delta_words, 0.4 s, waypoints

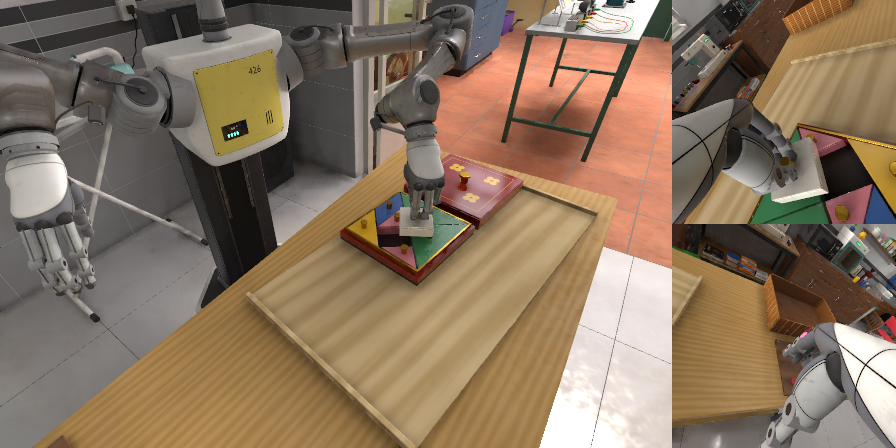R -386 367 409, 0 100 0, 36 0 -93, 104, tips 9 -10 133, 25 112 135, 6 113 135, -11 113 131. L 148 498 650, 1 100 0, -12 0 99, 5, tips 17 -39 134, 26 -60 136, 6 -60 135, -11 -46 62. Camera 609, -3 63 78, 100 5 0

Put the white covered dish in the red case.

R right 0i500500500m500500500 L left 44 down 18 away 3 ccw 7 close 5t499493498i499504498m500502499r500500500
